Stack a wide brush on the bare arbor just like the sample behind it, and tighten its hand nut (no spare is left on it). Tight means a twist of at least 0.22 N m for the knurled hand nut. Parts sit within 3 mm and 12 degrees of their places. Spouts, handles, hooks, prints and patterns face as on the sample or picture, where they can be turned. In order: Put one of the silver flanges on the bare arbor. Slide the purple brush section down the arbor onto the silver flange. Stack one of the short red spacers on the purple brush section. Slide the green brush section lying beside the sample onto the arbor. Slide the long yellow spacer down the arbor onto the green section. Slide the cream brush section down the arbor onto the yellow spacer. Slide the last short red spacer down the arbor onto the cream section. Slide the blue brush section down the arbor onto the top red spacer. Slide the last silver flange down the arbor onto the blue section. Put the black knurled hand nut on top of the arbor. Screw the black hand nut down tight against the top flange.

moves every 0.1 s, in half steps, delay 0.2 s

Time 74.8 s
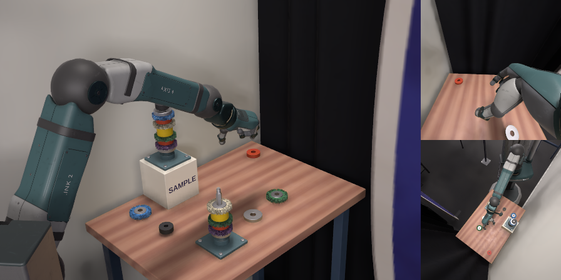C527 R509668581485586549596501528044t516506624i515587625m506543574e439588482

R527538609509498502500
R529542606508498500500
R528548604508500500500
R527554600511500502500
R526560597511502502500
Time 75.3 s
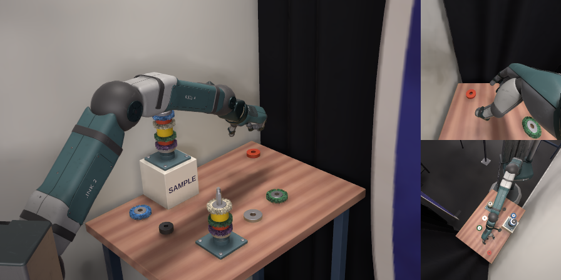C527 R517678612483582554595500530044t516506624i515587625m506543574e450607502

R523568581509502502500
R518572561508502500500
R511562539
R506548519
R504524507
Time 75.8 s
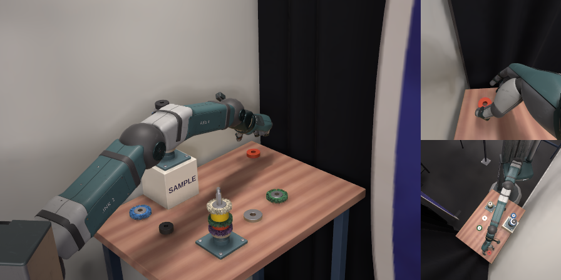C527 R522694633482578559596500529044t516506624i515587625m506543574e457637517

R502508501
hold
R500500500
hold
hold
